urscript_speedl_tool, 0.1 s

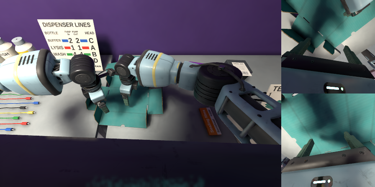R -58 532 353, 0 100 0, 20 0 98, 100. L -177 469 283, 0 100 8, 46 7 -89, 110. Base. Head 2 56. Camera 591, 0 83 56, 100 0 0

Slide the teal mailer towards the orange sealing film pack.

speedl(in_tool([0.012, 0.001, 0.091, 0.00, 0.00, -0.32]), a=5) # right
rq_move(23) # right
speedl(in_tool([0.003, 0.040, -0.006, 0.04, 0.02, 0.47]), a=5) # left
rq_move(1) # left
set_base([0.000, 0.000, 0.00])
set_head([0.00, 0.00])
